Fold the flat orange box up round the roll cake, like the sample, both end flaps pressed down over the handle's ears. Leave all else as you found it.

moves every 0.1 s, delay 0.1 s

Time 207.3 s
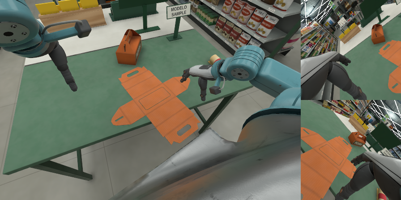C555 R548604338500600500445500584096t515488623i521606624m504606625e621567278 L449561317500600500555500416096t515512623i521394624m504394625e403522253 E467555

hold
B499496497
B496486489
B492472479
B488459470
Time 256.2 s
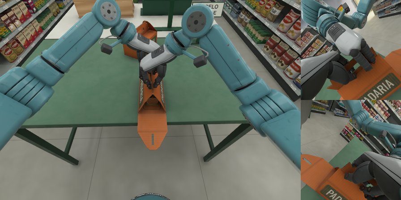C552 R506581331500600500400500499001t517539625i522555627m503556627e576568294 L506580347510599500401510499000t516459623i522446625m504445624e432556300 E500553

Rt500498500i500502500m500502500
Rt500498499i500502500m500503500
Rt500497500i500503500m500503500
Rt499492500i499508499m500507499
Rt499487500i499512499m501511498
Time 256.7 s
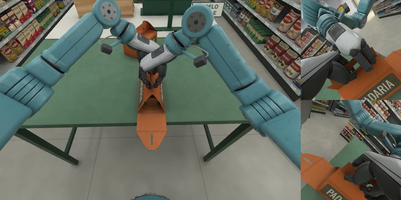C552 R506581331500600500400500499007t517537625i522557627m503559627e576568294 L506580347510599500401510499000t516459623i522446625m504445624e432556300 E500553

Rt499484499i499515499m501514498
Rt499482499i500516499m501516499
Rt499484500i500515500m500515500
Rt499490500
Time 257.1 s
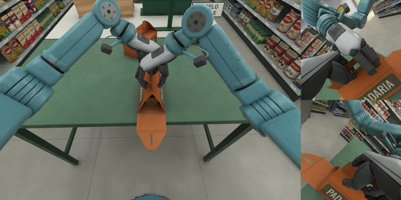C552 R506581331500600500400500499037t516521624i521573625m504573625e576568294 L506580347510599500401510499000t516459623i522446625m504445624e432556300 E500553

hold
hold
hold
Lt503480491m500507496
hold
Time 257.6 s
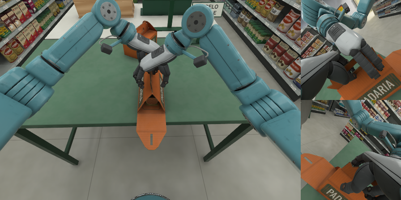C552 R506581331500600500400500499057t515511624i521583626m504583625e576568294 L506580347510599500401510499000t516459623i522446625m504445624e432556300 E500553

hold
R500500493501500500500
R500500481504500500500
R501499470507500500500
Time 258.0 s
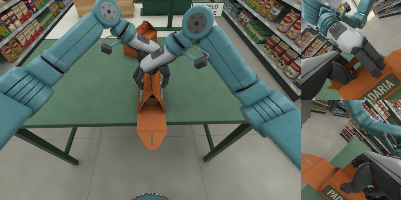C552 R506581329500600501400500499057t515511624i521583626m504583625e577569293 L506580347510599500401510499000t516459623i522446624m504445624e432556299 E500553

R501499464508500500500
R501506466507500500500
R501519474506500500500
R501531486505500500500
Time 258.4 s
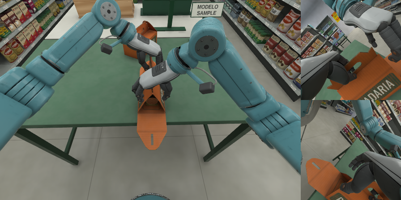C552 R507582315500599513400500500057t515511624i521583626m504583625e582575289 L506580347510599500401510499000t516459623i522446624m504445624e432556300 E500553

R500540496504500500500
R501544502504500500500
R501544503503500500500
R501537503502500500500
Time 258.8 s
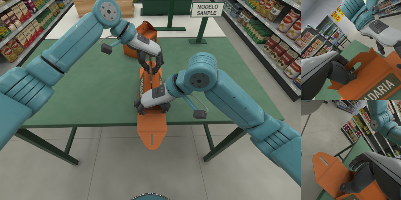C552 R507599314500598519400500500057t515511624i521583626m504583625e587583280 L506580347510599500401510499000t516459623i522446624m504445624e432556300 E500553

R500526502502500500500
R500517501 L500501500
R500513501 L501505500
R501510501 L501508500
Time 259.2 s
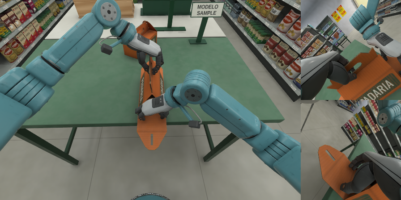C552 R507609315499598521400499499057t515511624i521582625m504583625e588587275 L506581348510599500401510499000t516459623i522446624m504445624e432556300 E500553

L501511500
Ri501502500 L501515500
Ri501503500 L500519500
Rt501499500 L499522500
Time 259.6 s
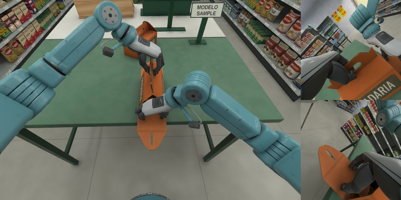C552 R507609315498598521400498499056t515511624i521582625m504583625e589588275 L507583348511599501401511499000t516459623i522446624m504445624e433557300 E500553

L499523500
Ri501503501 L499523500
L499521500
Rt501498501 L499519500t503482492i498515494
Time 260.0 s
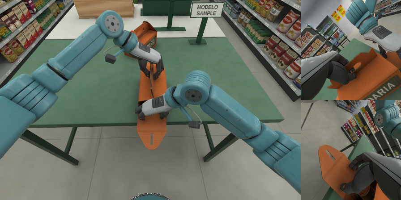C552 R507609315498598521400498499056t515511624i521582625m504583625e589588275 L507588348511599501401511499000t516458623i522445625m504444624e433560299 E500553

hold
Ri501504501
Lt503484493i500517492m501510495
hold
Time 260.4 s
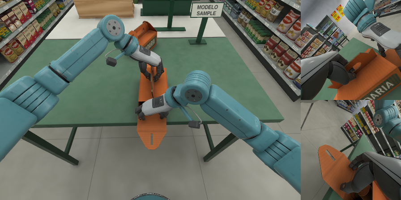C552 R507609315498598521400499500056t515512625i521582625m504583625e589588275 L507590348511599500401511499000t515457622i520444625m504443625e433561299 E500553

R501508501t501495500i502507500m500503500 Lt502488495i500513494m500508496
R501498499499501498500t501493500i502509500 L498507500500502500500t500496499i498505499m500503499
R500488496499502498500t501492500i502510500m500503500 L498506500500503500500t499500500i498499500m499499500
R498486497500502499500t500498500i501506500 L498506500t499502500i499499500m500499500
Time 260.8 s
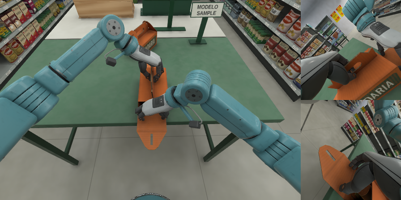C552 R507608314500598520400499500065t516507625i522588626m504585625e589587275 L506590348511599500401511501000t516457623i521443626m504443625e433561298 E500553

Rt499501500i499498500 Lt499503500i499498500m500498500
Ri498496500 Lt499504500i499498499m500498499
Lt499504501i499497500m500498500
Ri499498500 Lt499504501i499498500
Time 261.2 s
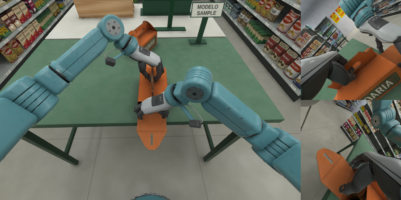C552 R507605314500598521400500502066t515506625i521588626m504586625e588587276 L506591348511599500401511502003t515458622i520441625m504440625e433561298 E500553

Lt499505501i499499500m500499500
hold
Lt499505501
R500499500500500501500i500498500m500497500 Lt500508503i501500500m500503500
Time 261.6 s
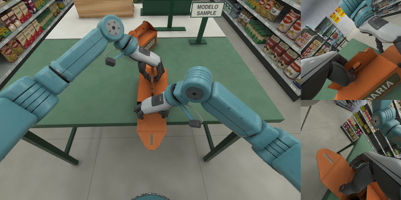C552 R507605314500598521400500502065t515507625i521587626m504586625e588586276 L506591348511599500401511502007t515461622i519439625m504438625e433561298 E500553

R503496496499501504500t500503500i500496500m500495500 L498505501t500507502i502500500m500505500
R506493491498502509500m500495500 L497504500m500502500
R510492487497502513500i500496500 Lt500498499i501502499m500499499
R512492485498502517500t500503500i500497500m500498500 L499504500t500492498i500505499m500499500
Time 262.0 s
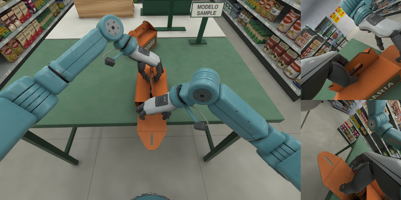C552 R508603311492598519400491504059t515509625i521583626m504582625e591588274 L506591348511599501401511502012t516467624i521439625m504441625e433561298 E500553

R514494485498502519500 Lt500489497i500506498m500500499
R515497486499501519500t500503500 Lt500492498m500502500
R515499487499501519500t500501500i500498500m500499500 Li500505499
R514500486499500519500t500505499i500495499m500498499e521504457 Lm500502499
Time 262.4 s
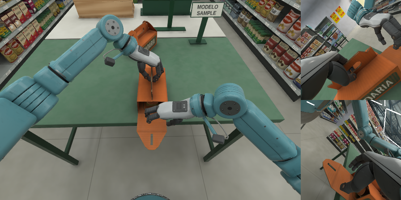C552 R513600305467593518406465506054t515511625i521581626m504580625e602591260 L506591348511599500401511502002t516459622i521442624m504440624e433561298 E500553

R515500486498500519500t500500499i501500500m500500499e517503457 Lm500503499
R515500486498501519500t500501500i500501500m500501500e514502459
R514501487499501519500 Lt500497499
R514501487499501520500i500501500 Li499503499
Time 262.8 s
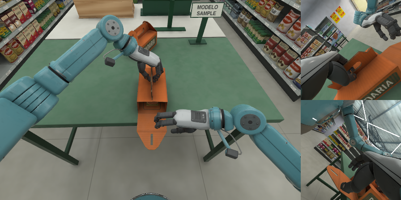C552 R518599299442580516420441508052t515513624i521580625m504580625e610592242 L506591348511599500401511502001t516459622i521443624m504443624e433561298 E500553

R513502487499501520500 Lt500496499
R512503487499500519500
R510506489500500519500
R507511491500500519500
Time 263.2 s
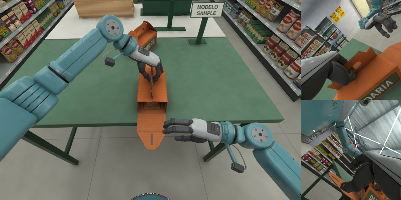C552 R523600293422561516440421509052t515513625i521580625m504581625e609595226 L506591348511599500401511502001t515459622i521443624m504443624e433561298 E500553

R500519492501500519500
R494525495503500518500
R487523497503500515500
R481517498502500510500
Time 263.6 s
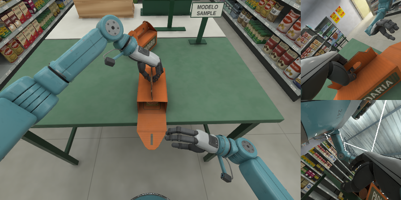C552 R522607290409537518464407507052t515513625i521580625m504581625e596602217 L506591348511599500401511502001t516459622i521443624m504443624e433561298 E500553

R473508500
R468502501500500501500
R469500501
R474500500
